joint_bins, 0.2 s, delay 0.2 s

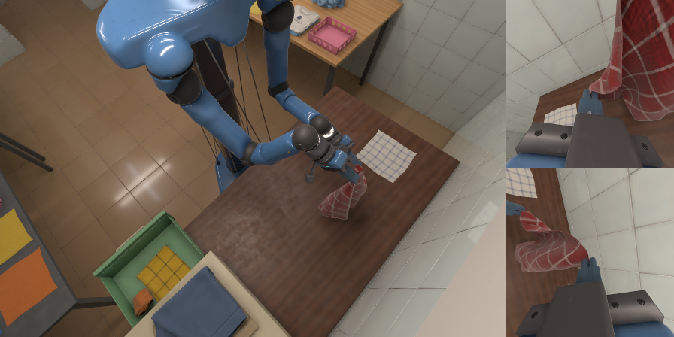R joints -20 29 119 1 -95 -77, 628 -14 442, 74 28 -61, 64 -1 77, 2. L joints -14 -5 114 -22 -47 -14, 591 151 245, 91 5 -41, -20 -81 -55, 2. Torso joints 746. Base. Camera 680 -425 1232, -35 24 -90, 70 71 -8

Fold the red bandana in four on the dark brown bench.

138 126 131 139 127 123 0 133 136 137 141 111 89 1 128 128 128 128
